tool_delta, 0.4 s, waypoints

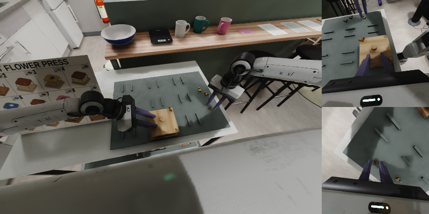R 279 490 324, -1 100 0, -70 -1 71, 29. L -35 457 215, 65 75 13, 19 0 -98, 38. Base. Head -10 57. Camera 533, 0 84 54, 100 0 0

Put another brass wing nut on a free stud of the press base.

R499500521501500499500 L489501508500497500501 B500500500 E500500
